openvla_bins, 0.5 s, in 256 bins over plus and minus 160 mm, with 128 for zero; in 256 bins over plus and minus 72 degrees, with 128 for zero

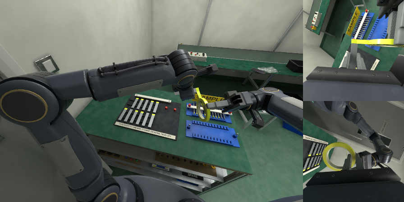R 219 21 426, -99 14 2, -6 -32 -94, 12. L 157 -43 491, 37 19 91, 13 96 -25, 19. Base. Camera 636, 0 -72 -70

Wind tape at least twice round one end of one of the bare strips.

130 142 103 225 114 126 0 128 128 128 128 128 128 0 128 128 128
